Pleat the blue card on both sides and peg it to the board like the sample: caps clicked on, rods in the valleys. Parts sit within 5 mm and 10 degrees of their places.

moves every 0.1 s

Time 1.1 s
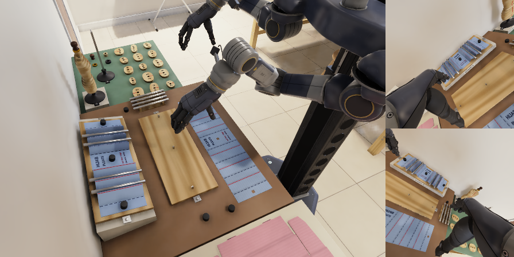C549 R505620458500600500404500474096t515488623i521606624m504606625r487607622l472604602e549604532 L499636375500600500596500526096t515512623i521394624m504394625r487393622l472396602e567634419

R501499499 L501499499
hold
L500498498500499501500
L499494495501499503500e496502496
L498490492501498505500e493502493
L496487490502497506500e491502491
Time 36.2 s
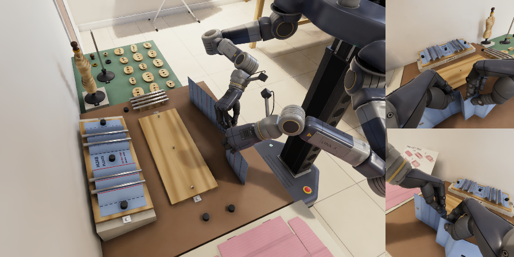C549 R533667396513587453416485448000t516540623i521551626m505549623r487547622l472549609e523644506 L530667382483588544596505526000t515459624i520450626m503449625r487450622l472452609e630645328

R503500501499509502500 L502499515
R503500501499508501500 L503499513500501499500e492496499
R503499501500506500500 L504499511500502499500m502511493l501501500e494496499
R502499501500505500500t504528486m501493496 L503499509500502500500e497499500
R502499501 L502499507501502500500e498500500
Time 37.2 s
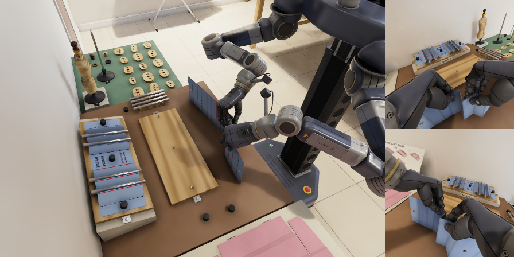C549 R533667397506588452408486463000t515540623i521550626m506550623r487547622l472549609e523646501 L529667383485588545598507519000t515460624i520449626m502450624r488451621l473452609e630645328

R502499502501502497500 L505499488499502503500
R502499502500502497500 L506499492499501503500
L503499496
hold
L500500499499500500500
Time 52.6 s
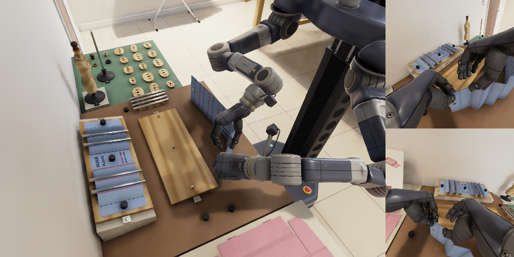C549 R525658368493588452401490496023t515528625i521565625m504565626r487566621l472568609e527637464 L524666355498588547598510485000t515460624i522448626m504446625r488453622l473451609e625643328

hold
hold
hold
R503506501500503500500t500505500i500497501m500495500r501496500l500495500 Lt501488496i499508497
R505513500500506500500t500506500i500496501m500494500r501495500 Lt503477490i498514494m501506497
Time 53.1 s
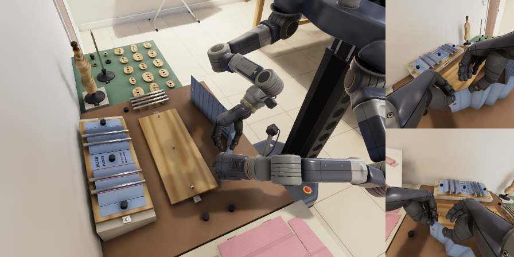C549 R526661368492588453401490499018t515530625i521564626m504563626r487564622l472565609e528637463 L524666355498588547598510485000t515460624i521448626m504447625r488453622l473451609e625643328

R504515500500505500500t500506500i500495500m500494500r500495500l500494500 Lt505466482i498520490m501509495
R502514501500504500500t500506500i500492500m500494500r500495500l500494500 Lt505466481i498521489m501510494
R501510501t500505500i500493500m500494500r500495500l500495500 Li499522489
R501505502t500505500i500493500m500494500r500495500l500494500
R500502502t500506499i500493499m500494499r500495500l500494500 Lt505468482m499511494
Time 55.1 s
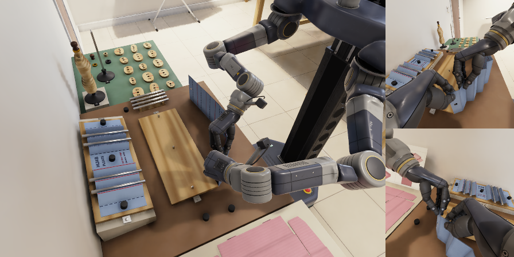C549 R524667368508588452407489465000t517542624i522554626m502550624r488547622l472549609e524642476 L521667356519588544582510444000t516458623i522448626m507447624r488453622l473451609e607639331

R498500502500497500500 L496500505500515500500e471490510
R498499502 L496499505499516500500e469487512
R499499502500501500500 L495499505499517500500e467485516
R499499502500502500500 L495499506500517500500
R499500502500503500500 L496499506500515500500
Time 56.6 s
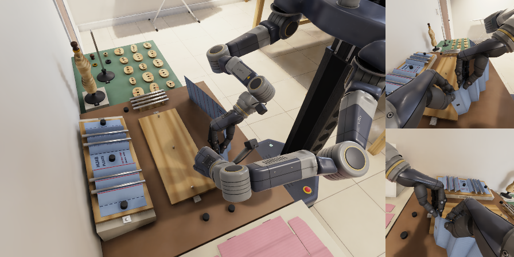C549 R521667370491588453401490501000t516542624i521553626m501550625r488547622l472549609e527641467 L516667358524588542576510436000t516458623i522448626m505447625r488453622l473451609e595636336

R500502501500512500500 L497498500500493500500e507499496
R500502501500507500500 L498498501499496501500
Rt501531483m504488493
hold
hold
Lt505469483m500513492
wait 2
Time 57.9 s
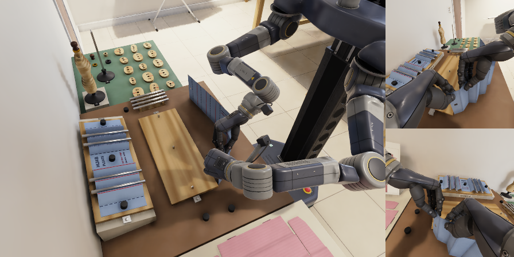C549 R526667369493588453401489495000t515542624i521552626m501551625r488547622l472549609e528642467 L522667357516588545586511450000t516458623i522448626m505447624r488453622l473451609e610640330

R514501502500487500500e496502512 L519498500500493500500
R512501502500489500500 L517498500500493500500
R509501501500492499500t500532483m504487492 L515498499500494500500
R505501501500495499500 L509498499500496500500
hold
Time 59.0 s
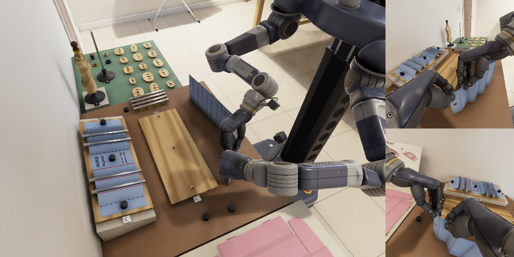C549 R532668369502588452403489477000t515541624i521552626m502551625r488547622l472549609e526642471 L530667357510588547591511460000t516458624i522448626m506448624r488453622l473451609e622644329

Rt500499500i500502500m500501500r500502500l500502500 Lt502486495i498513495m499508495
R500496502t500498500i500503500m500503500r500503500l500503500 Lt502488496i497511496m499507496
R500484505t499498499i500504499m500504499r500505500l500505500 Lt501489496i497510496m501504497
R499472511t499493500i500508500m500510500r500512500l500512500 Lt501490496i498509496m501503498
R496477528500496500500t500489500i499511500m501512500r500516500l500516500e489491525 Lt501490497i499507497m501502499
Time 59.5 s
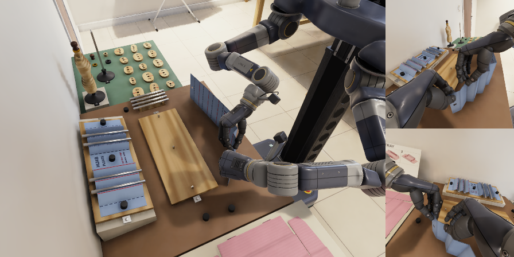C549 R531661371502588452403489477006t515536624i522557625m502556625r488553621l472556609e525640472 L530667357510588547591511460000t516461625i521450625m504449623r488453622l473451609e622644328

R493488544500492500500t500492500r500512500l500512500 Li500504498
R491495552500490500500t500496500i500504500m502504500r500507500 Lt501490497m500501500
R491497553500490500500e498511563 Li500503499
R492498552500490500500e504508564
R493499552500490499500e511508566
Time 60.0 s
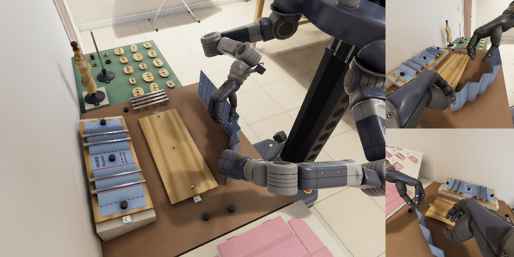C549 R527658398510588453409489461022t515528624i521565626m504565625r488566621l472567609e523643503 L530667357510588547591511460000t515462625i521450625m504448624r488453622l473451609e622644328

R492499553500490499500e518507567 Lt501491497
R491499553500490500500
R491499553500490500500
R491499551500491500500
R493503543500492500500e534505541
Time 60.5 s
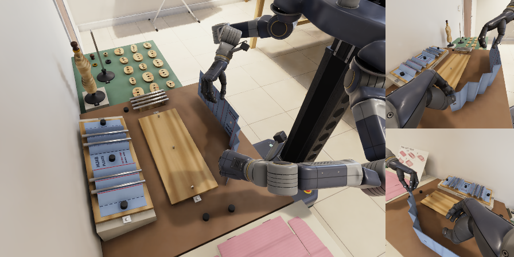C549 R523657427519587455418489444022t515528624i521565626m504565625r488566621l472567609e538648537 L530667357510588547591511460000t515462625i521450626m504448624r488453622l473451609e622644328

R495507532501493500500
R497506518501496500500
hold
hold
hold
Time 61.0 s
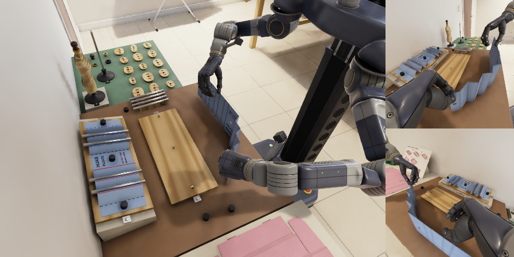C549 R521659436522588457421490439022t515528624i521565626m504565625r488566621l472567609e546650545 L530667357510588547591511460000t515461625i521450626m504448624r488453622l473451609e622644328

hold
R509499502500504500500
R518497503500507500500
R520497503500507500500
R516497502500506500500
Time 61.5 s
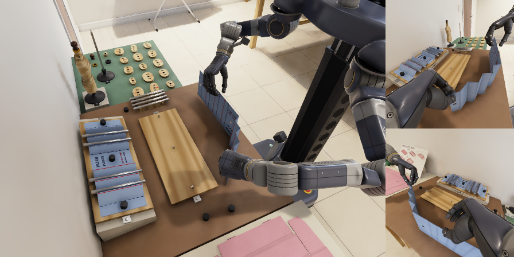C549 R527659437518588455417490445022t515528624i521565626m504565625r488566621l472567609e547651545 L530667357510588547591511460000t515461625i521450626m504448624r488453622l473451609e622644328

R509498501
R503499500500501500500
R501500501
R501500501
hold
hold
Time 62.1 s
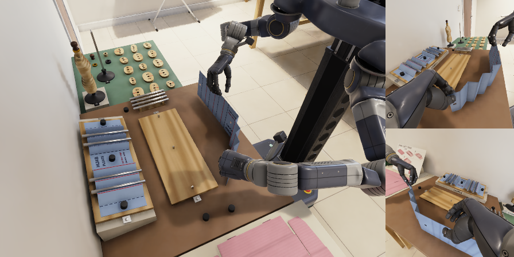C549 R529658437517588455415490448022t515528624i521565626m504565625r488566622l472567609e547651545 L530667357510588547591511460000t515461625i521450626m504448624r488453622l473451609e622644328

hold
R500507500t500504500i500495499m500497500r500496500l500495500
R500514501t500505500i500494500m500496501r500495500l500494500e508507503
R500517501t500505500m500496500r500495500l500494500
R501515501t500504500i500495500m500495500r500495500l500494500
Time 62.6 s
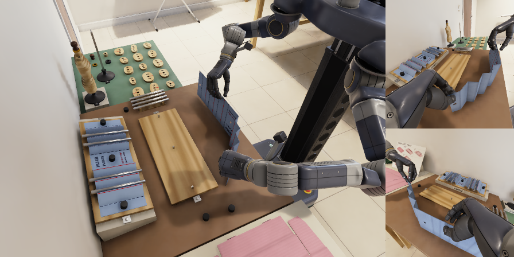C549 R529665437517588455415490448012t515533624i521560626m504561625r488561622l472561610e550654546 L530667357510588547591511460000t515461625i521450626m504448624r488453622l473451609e622644328

R501510501t500504500i500494500m500495500r500495500l500494500
R501505500t500504500i500494500m500495500r500495500l500494500
Rt500504500i500494500m500495500r500495500l500495500
Rt500504500i500495500m500495500r500495500
Rt500505500m500495500r500495500
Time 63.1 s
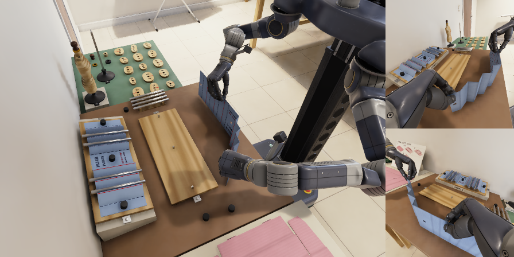C549 R528667437517588455415490448000t515538625i522553626m504553626r487553622l472553610e552656546 L530667357510588547591511460000t515461625i521450626m504448624r488453622l473451609e622644328

Rt500503499i499497499m500500499r500494500l500496500
R501500501t501507497i499495497m500500499
Rt501508496i499494497
Rt501510497i499493498m500498500l500498499
Rr500498499
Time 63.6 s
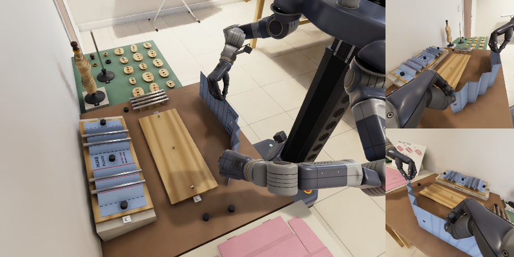C549 R529667437517588455415490448000t515539624i521552626m504552625r487549622l472549609e552656546 L530667357510588547591511460000t515461625i521449626m504448624r488453622l473451609e622644328

Rt501508498
Lt501493498i500502499m500501499
Lt500498500i500501500m500501500
L501498500t500501500i500499500m500499500r500499500l500499500
Lt500502500i500498501m500498500r500497500l500497500
L501495501t500503500i500493502m500496500r500496500l500496500
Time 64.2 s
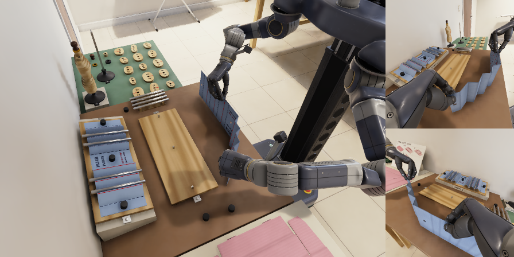C549 R529667437517588455415490448000t515539624i520552626m504551625r487548622l472549609e552656546 L530666357510588547591511460001t515464625i521449626m504447624r488451622l473449609e622644328

L501484504t500504499i500492501m500495500r500495500l500495500
L501474510500499500500t500509500i500485500m500489501r500485500l500487500
Rt500509497i500494498 L503479524500493500500t500507500m500491501e508491496
L506489538500487500500t500504500r500489500
L508495546500484500500i500497499l500494500
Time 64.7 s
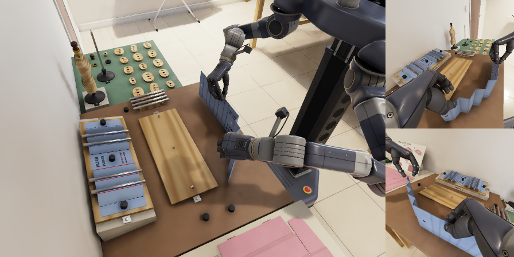C549 R529667437517588455415490448000t515539624i521551626m504551625r487548622l472549609e552656546 L531658369504588547596510473022t515472625i521434626m504435625r488435622l473436609e626640327

L508498548500483500500m500499500
L507499549500483500500i500501499e507490497
L507499550500484500500
L508499550500484500500
L508499550501483500500
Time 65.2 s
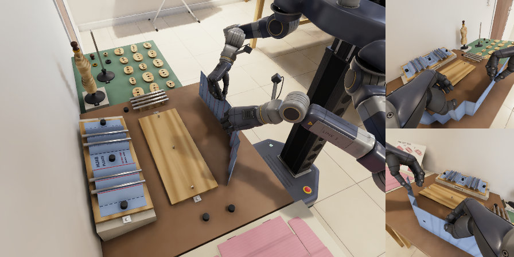C549 R529667437517588455415490448000t515539624i521551626m504551625r487548622l472549609e552656546 L535658397489588545599510504022t515472624i521435625m504435625r488434622l473432609e627635325

L507498550501483500500
L507499548500483500500
L505502540500485500500
L503505530501488500500e456503517
L503504516501493500500e476501510
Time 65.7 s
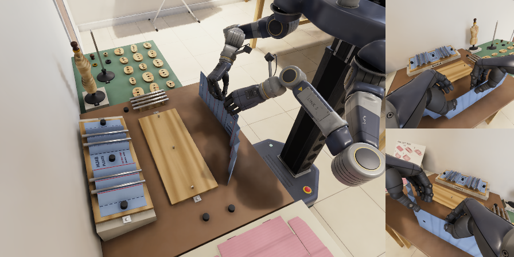C549 R528667437517588455415490448000t515539624i521551626m504551625r487548622l472549609e552656546 L537659418478588542595510529022t515472624i521435625m504435625r488434622l473432609e602634332

hold
hold
hold
L500499500
hold
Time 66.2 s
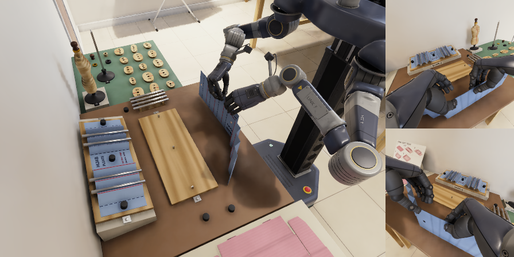C549 R529667437517588455415490448000t515539624i521551626m504551625r487548622l472549609e552656546 L537659418477588542595510530022t515472624i521435625m504435625r488434622l473432609e600634333

hold
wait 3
R501499499 L501500499
hold
L502500500
hold
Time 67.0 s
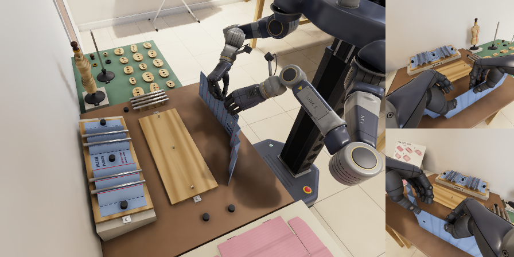C549 R528667437517588455415490448000t515539624i521551626m504551625r487548622l472549609e552656546 L537659418477588542595510530022t515472624i521435625m504435625r488434622l473432609e601634332

hold
Rt500513495i499492497m500499499 L501507500t500495500i500503500m500504500r500505500l500504500
Rt501524490i499486494m501496498r501497499 L502514500i500504500l500505500
Rt504535481i498480490m501493495r502495498 L502517500t500495500i500504500m500505500r500505500l500505500
Rt504537480m501493496 L501515500500499501500t500495500i500504500m500505500r500505500l500505500
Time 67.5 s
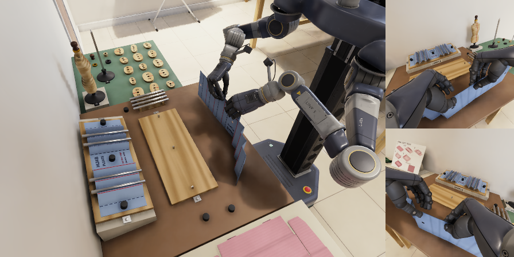C549 R528667437517588455415490448000t515540624i522550626m504550624r488548622l472549609e552656546 L537665418477588542595510530012t515467625i521439625m504439625r488440622l473438609e602638333

Rt504538479i496480490m500492496r501494497 L501510500t499500500i500504500m500505500r500505500l500506500
Rt504536480i497478489r501495497 L501505500500500500500t500502500i500504500m500505500r500506500l500506500e501500500
Rt504535481i497477489 Li500504500m500505500r500506500l500506500
Rr501495497 L501500500t500501500i500505500m500505500r500505500l500505500
Li500505500m500505500
